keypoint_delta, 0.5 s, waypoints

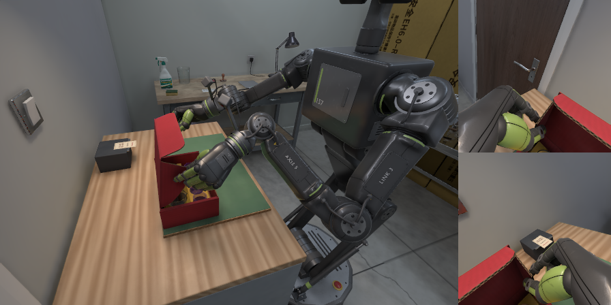R -182 335 621, -52 61 -59, -77 -5 63, 0, tips 19 37 124, 19 53 126, 7 45 63, -10 43 55, -22 42 50. L -109 335 403, -79 60 14, 22 6 97, 0, tips 20 -38 124, 19 -54 126, 7 -45 63, -11 -43 56, -22 -42 51. Base. Camera 502, 1 54 84, 100 -2 0

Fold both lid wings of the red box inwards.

R541553515478468490478464490t500516494i500481491m500500500r500500500l500500500 L541552513478470498478466498t497487495i501519492m500500500r501501501l500500500 B500500500
